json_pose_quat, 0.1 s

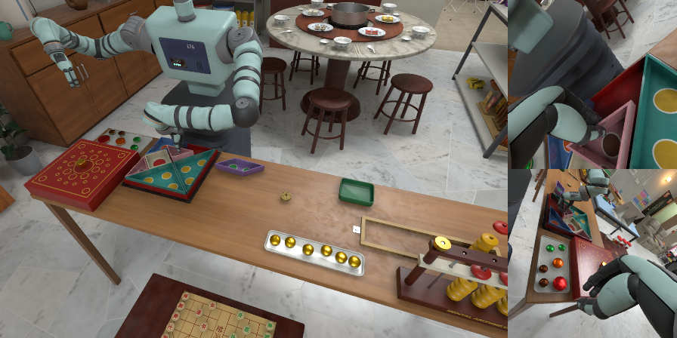R 298 -404 221, -1 0 -100, 63 77 -1, 12, tips 13 27 104, 18 52 105, 3 52 105. L 354 50 51, 17 5 -98, 97 15 17, 0, tips 13 -32 105, 18 -43 106, 4 -46 105. Base. Camera 1032 580 727, -68 -23 -70, -31 95 -1
{"right": {"position": [0.298, -0.404, 0.221], "rotation": [0.004, -0.336, -0.942, 0.001], "gripper": 0.012, "thumb": [0.013, 0.027, 0.104], "index": [0.018, 0.052, 0.105], "middle": [0.003, 0.052, 0.105]}, "left": {"position": [0.354, 0.050, 0.051], "rotation": [0.048, 0.648, 0.756, 0.072], "gripper": 0.000, "thumb": [0.013, -0.032, 0.105], "index": [0.018, -0.043, 0.106], "middle": [0.004, -0.046, 0.105]}, "base": [0.000, 0.000, 0.000]}

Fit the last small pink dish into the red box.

{"right": {"rotation": [0.004, -0.336, -0.942, 0.002], "index": [0.018, 0.051, 0.105], "middle": [0.003, 0.051, 0.105]}, "left": {"position": [0.356, 0.050, 0.039], "rotation": [0.047, 0.647, 0.757, 0.073], "thumb": [0.015, -0.041, 0.102], "index": [0.018, -0.041, 0.105], "middle": [0.004, -0.044, 0.104]}}
